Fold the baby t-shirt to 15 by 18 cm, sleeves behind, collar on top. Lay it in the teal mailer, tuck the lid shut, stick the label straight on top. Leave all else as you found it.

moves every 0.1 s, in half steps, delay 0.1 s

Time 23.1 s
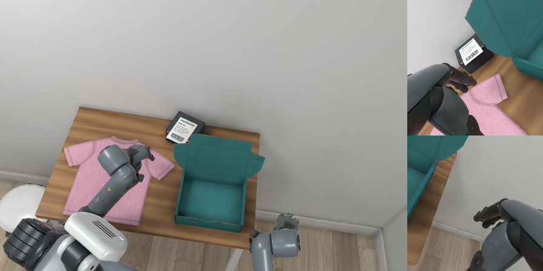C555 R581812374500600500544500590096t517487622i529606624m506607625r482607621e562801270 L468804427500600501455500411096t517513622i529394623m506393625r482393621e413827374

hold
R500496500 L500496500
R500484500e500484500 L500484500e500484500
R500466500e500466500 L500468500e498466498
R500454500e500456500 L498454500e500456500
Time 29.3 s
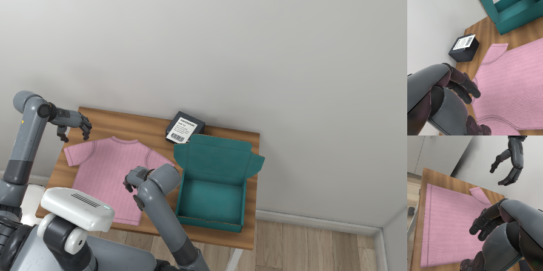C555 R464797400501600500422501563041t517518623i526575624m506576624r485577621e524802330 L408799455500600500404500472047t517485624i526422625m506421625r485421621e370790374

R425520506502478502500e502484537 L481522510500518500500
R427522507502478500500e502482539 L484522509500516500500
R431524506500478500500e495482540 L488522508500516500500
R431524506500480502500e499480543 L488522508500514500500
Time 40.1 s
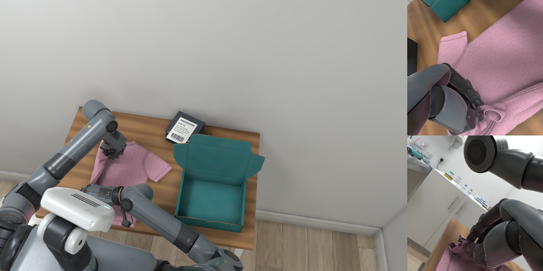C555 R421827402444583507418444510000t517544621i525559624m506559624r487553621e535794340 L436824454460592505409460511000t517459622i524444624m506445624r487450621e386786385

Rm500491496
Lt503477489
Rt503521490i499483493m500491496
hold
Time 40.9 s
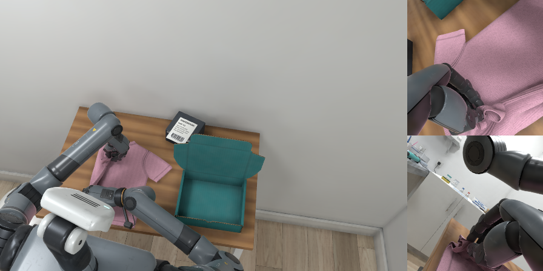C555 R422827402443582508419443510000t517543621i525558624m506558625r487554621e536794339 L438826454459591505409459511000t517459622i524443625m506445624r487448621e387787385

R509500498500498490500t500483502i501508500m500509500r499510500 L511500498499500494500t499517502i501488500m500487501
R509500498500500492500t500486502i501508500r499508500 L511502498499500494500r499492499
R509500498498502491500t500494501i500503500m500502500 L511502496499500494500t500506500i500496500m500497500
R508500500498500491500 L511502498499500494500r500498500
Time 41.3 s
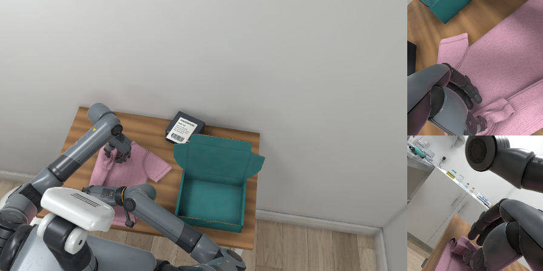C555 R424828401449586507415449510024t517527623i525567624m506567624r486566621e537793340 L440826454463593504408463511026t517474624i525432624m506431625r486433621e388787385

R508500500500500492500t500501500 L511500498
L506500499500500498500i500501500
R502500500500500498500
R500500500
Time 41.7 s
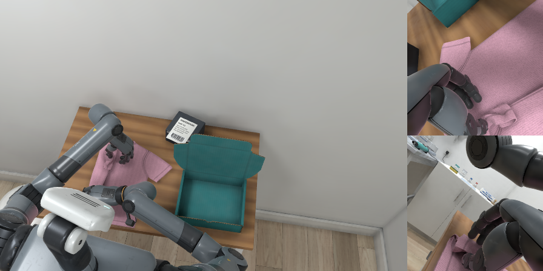C555 R426828401453588506413453511023t517527623i525567624m506567624r486567621e538792341 L442826453466594504407466511026t517475623i525432624m506432624r485431621e388788385

hold
Rt500498500i500502500m500502500r500502500
R500496500498500498500t500492500i501507500m500507500r499507500 L500492500498500498500
R498490500498500491500t500488500i501511500m500512500r499511500 L500482500499500494500
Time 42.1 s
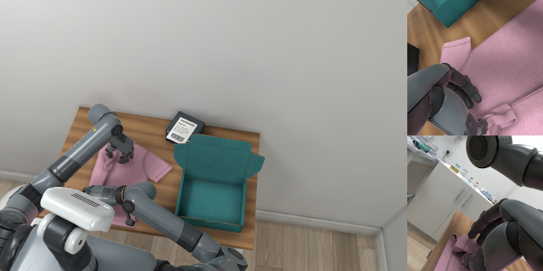C555 R426828401454589506412454511028t517525623i526569624m506569624r485569621e538792341 L442826453467594504407466511026t517475623i525432624m506432624r485431621e388788385

R496486499499500487500 L502474498500500492500
R496484501499500485500 L503472497498500491500
R496484501498500483500 L507468497498500489500
R496486501498500481500 L509464498499500487500
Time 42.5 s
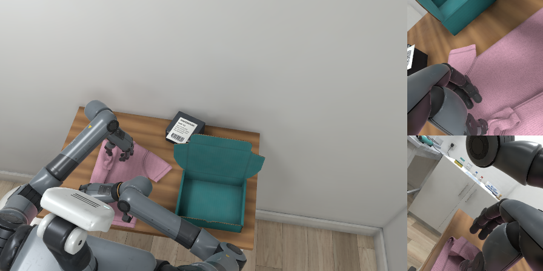C555 R426825401464593504407464511047t517515623i526578624m506579624r485578621e537790345 L443820453473596503404473512026t517475623i525432624m506432624r485432621e388787385

R493488503498500479500 L511464496499500487500
R491492502497500477500 L513466495499500485500
R489494502497500477500 L518468494497500485500
R487496503499500477500 L522470493497500487500
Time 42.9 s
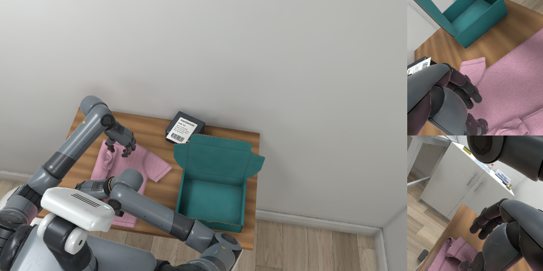C555 R424823402481598502403480512047t517515623i526578624m506579624r485578621e532787352 L447812452484599502402484512026t517475623i525432624m506432624r485432621e388788385

R485498503499500477500 L526468491499500487500
R483498502496500479500 L529472488499500487500
R483498502496500479500 L529476488499500487500
R483498502498500481500 L529478490499500487500e517508496
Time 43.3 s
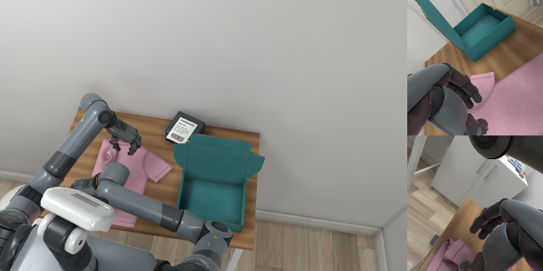C555 R422823402495600501401495512047t517515623i526578624m506579624r485578621e527784358 L452807449492600501401492512026t517475623i525432624m506432624r485432621e389788385

R483500502499500484500 L527482489498500489500
R485500501499500485500 L525486489500500492500
R490498500498500489500 L518490494
L507496497498500498500
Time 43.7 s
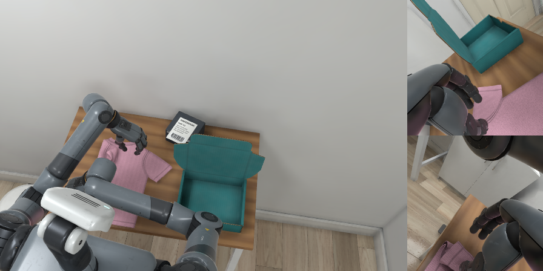C555 R419823403509600499401509512047t517515623i526578624m506579624r485578621e519780364 L458803447500600501401499512026t517475623i525432624m506432624r485432621e393789384

hold
hold
R500506500500500498500
R500510498499500494500
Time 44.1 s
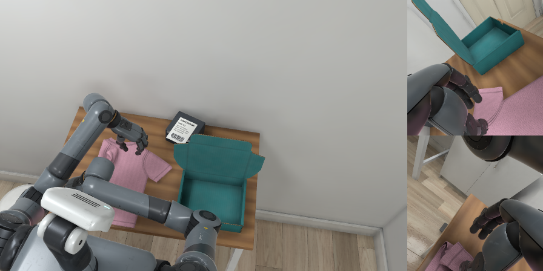C555 R419823403510600499401510512047t517515623i526578624m506579624r485578621e519780364 L459803447500600500401500512026t517475623i525432624m506432624r485432621e393789384

R498514498498500491500
R498514498498500489500
R500512498500500490500
R502512498500500492500
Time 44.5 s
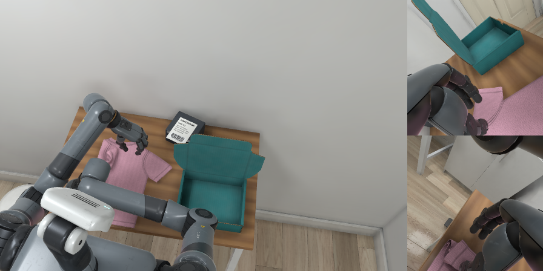C555 R419826402516599498402516512047t517515623i526578624m506579624r485578621e516779365 L459803447500600500401500512026t517475623i525432624m506432624r485432621e393789384

R504510499499500494500
R504508499499500496500
R509506498
R513502499
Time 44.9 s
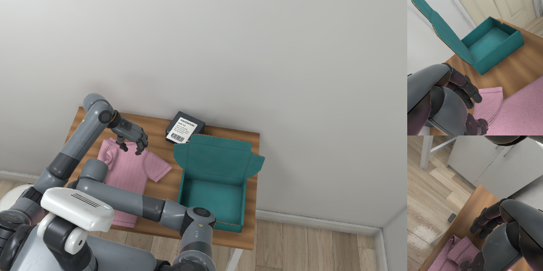C555 R421828402521598497403521512047t517515623i526578624m506579624r485578621e516779366 L458803447500600500401500512026t517475623i525432624m506432624r485432621e393789384

R517500498
R519498498
R519494498
R519490496
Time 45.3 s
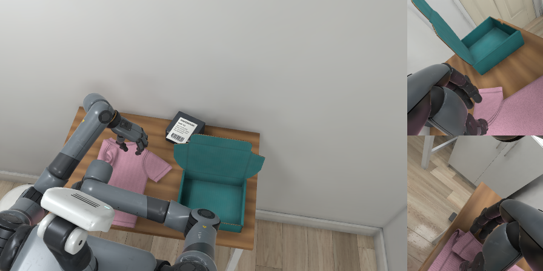C555 R424828402520598497403521512047t517515623i526578624m506579624r485578621e519779365 L459803447500600500401500512026t517475623i525432624m506432624r485432621e393789384

R517490496
R517494498
R519498498
R517498496
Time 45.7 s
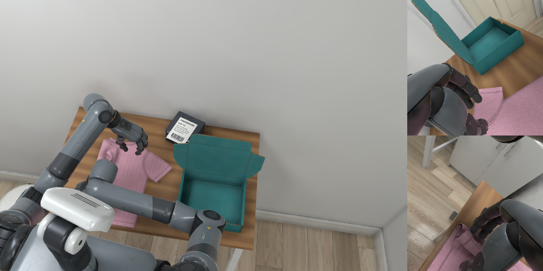C555 R428826401520598497403521512047t517515623i526578624m506579624r485578621e523779364 L458803447500600500401500512026t517475623i525432624m506432624r485432621e393789384

R517498496
R517500498
R517500498
R516500499
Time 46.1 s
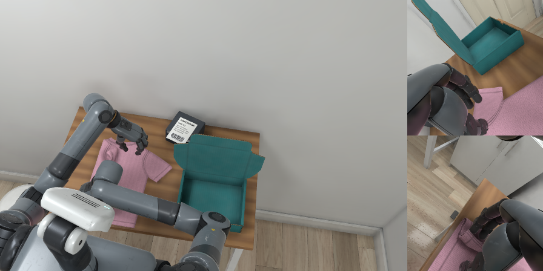C555 R432826400520598497403520512047t517515623i526578624m506579624r485578621e526779363 L459803447500600500401500512026t517475623i525432624m506432624r485432621e393789384

R515500499
R513500499
hold
R502500498
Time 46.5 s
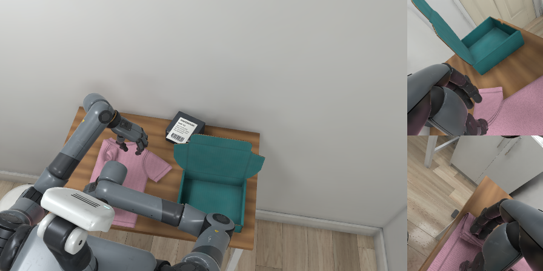C555 R435826400520598497403521512047t517515623i526578624m506579624r485578621e529779362 L459803447500600500401500512026t517475623i525432624m506432624r485432621e393789384

hold
hold
R504502499
R511504498
R515506497
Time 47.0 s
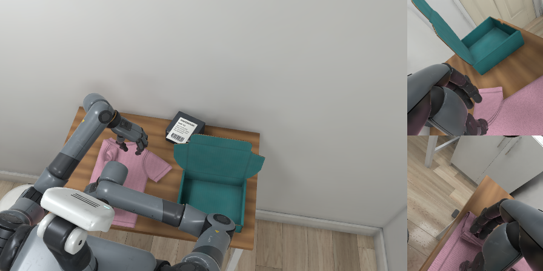C555 R436827400520598497403521512047t517515623i526578624m506579624r485578621e530780361 L458803447500600500401500512026t517475623i525432624m506432624r485432621e393789384

R517506498
R517504498
R517502498
R519504496
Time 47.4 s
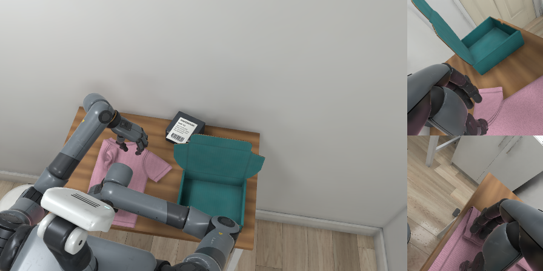C555 R440828399520598497403521512047t517515623i526578624m506579624r485578621e533780360 L459803447500600500401500512026t517475623i525432624m506432624r485432621e393789384

R521504496
R523502497502500502500
R526502495501500504500
R526502495501500504500
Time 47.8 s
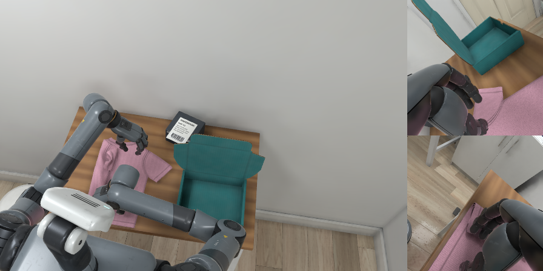C555 R444828398519598498403519512047t517515623i526578624m506579624r485578621e536780357 L458803447500600500401500512026t517475623i525432624m506432624r485432621e393789384

R524500495501500506500
R524494495500500508500
R524492495500500508500e530492484
R513496495
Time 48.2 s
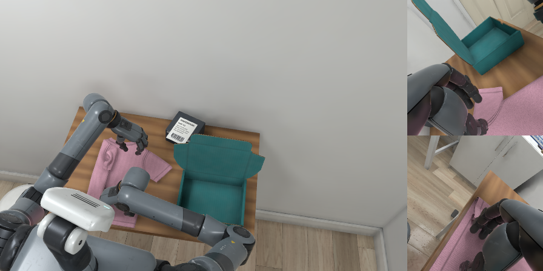C555 R450827397513599499402513512047t517515623i526578624m506579624r485578621e544780352 L459803447500600500401500512026t517475623i525432624m506432624r485432621e393789384

R504498499
R500500500500500500500
hold
Rt500503500i500498500m500497500r500497500 L502502500t500501500i500498500m500499500r500499500
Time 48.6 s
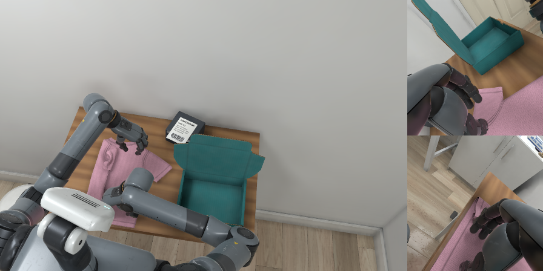C555 R450827397512599499402512512047t517515623i526578624m506579624r485578621e545779352 L458803447500600500401500512026t517475623i525432624m506432624r485432621e393789384

R504498499500500502500t500509500i499492500m500492500r501492500 L508510500
R507496497t500505500i500495500m500495500r500495500 L516522499
R509494496501500504500t500508499i500497500m500499500r500496500 L523530499m500499500
R511494496501500504500t499500500i500499500m500498500 L527534498
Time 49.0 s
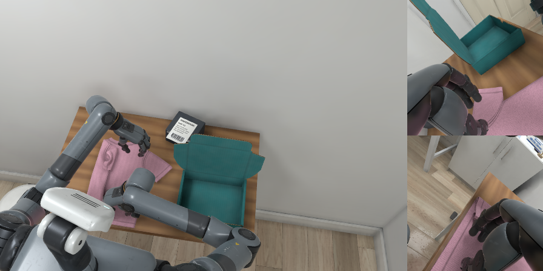C555 R451827396511599499401511512035t517521623i526572624m506573624r485572621e546779351 L461806447500600500401500512028t517476623i526431624m506431624r485431621e394790383

R513496497501500504500t500503500i500496500m500495500r500495500 L529536496
R513498495501500506500t500502500m500495500 L531538499
R513498495t500503500i500496500m500495500 L533536499
R513498497501500504500t500503500i500499500m500499500 L535534497
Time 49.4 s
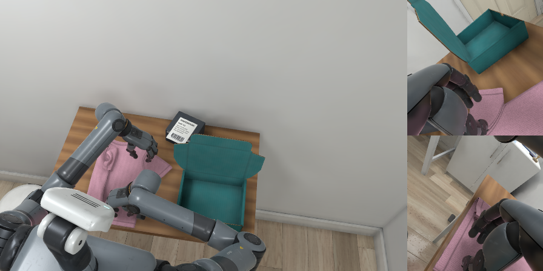C555 R454826395507600499401507512028t517524623i526569624m506569624r486568621e549779348 L468814447500600499401500512029t517476623i526430624m506430625r485431621e397791382

R511500496501500504500t501512498i500494499m500497499 L533532497
R511502494499500504500t500499500i500501500m500499500 L533530497
R510502494499500504500t500506499i500496500m500497500 L531526499
R511504496501500504500t499496501i500502501m500500501 L529522498
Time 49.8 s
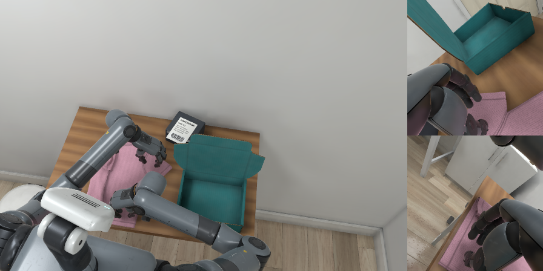C555 R456826394503600500401503512021t517529623i525566624m506566624r486567621e553779344 L476822446500600499401500512029t517476623i526430624m506430625r485431621e402791382

R511504498501500504500m500501500 L527518498e507496504
R507504497 L525516497e498492508
R505506497500500502500 L521512498e500494508
R505506497500500502500 L517510498
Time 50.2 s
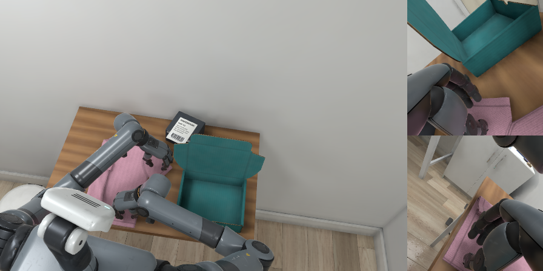C555 R458827394501600500401501512023t517527623i525567625m506567624r486567621e554779342 L481826446500600500401500512029t517476623i526430624m506430625r485431621e403790383

hold
hold
hold
L500500500
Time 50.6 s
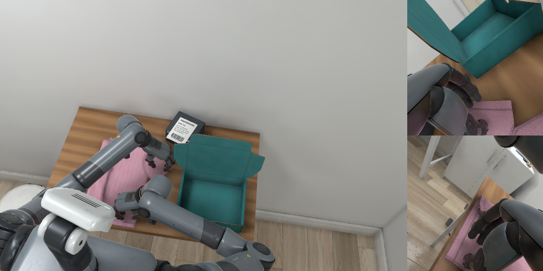C555 R459827394500600500401500512023t516527623i525567625m506567624r486567621e555779341 L483826446500600500401500512029t517476623i526430624m506430625r485431621e404790384

hold
R500504500 L502504500
R500508500 L502508500
R500512498 L500510500
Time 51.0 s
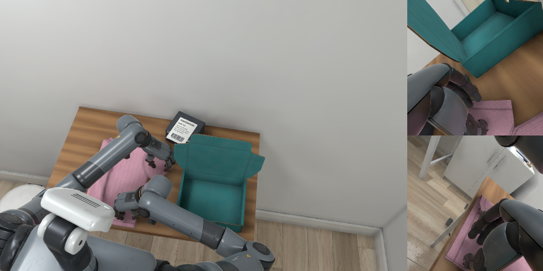C555 R459828394500600500401500512023t516527623i525567625m506567624r486567621e555780341 L483827446500600500401500512029t517476623i526430624m506430625r485431621e404790384

R502512498 L500512500
R502514498 L500514500
R502514498 L500512498
R500512500 L500510498
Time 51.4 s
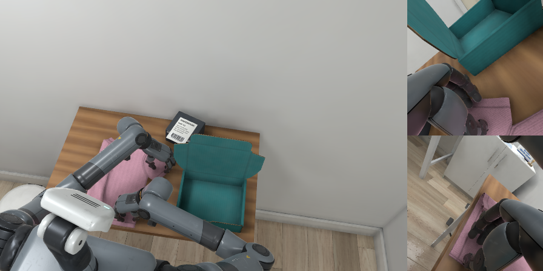C555 R459831393500600500401500512023t516527623i525567625m506567624r486567621e555780340 L483830446500600500401500512029t517476623i526430624m506430625r485431621e404790383

R500508500 L500510500
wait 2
R502504500
Li500500501
Rt500502500i500497500m500498500r500498500 Lt500498500i500501500m500502500r500503500
